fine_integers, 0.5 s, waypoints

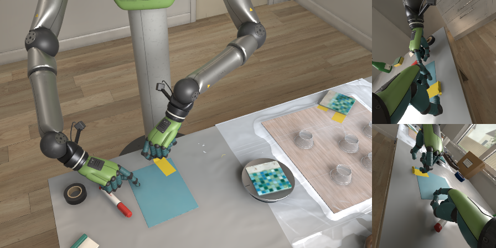R 654 -121 748, 6 17 -98, 27 95 18, 0, tips 32 78 95, 29 110 121, 5 40 64, -10 37 59, -22 37 54. L 563 16 775, 4 3 -100, -59 81 0, 29, tips 16 -17 107, 16 -77 108, 6 -43 74, -10 -40 66, -21 -39 60. Camera 1290 41 1598, -72 5 -69, 9 100 -2
65414,-12148,74807,4299,30659,2714,0,3229,7796,9465,2896,10978,12128,512,4013,6411,-981,3741,5897,-2193,3743,5417,56261,1622,77505,-9648,29418,229,2853,1593,-1670,10701,1594,-7730,10775,577,-4316,7400,-974,-4027,6634,-2125,-3932,5987

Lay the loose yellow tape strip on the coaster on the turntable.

65336,-12318,74389,4289,30688,2438,0,3310,7819,9408,2759,10455,12282,509,4014,6401,-989,3719,5911,-2175,3745,5414,56338,777,76233,-5874,30780,-412,2893,1566,-1655,10717,1592,-7729,10787,647,-4326,7354,-974,-4026,6639,-2109,-3903,5923
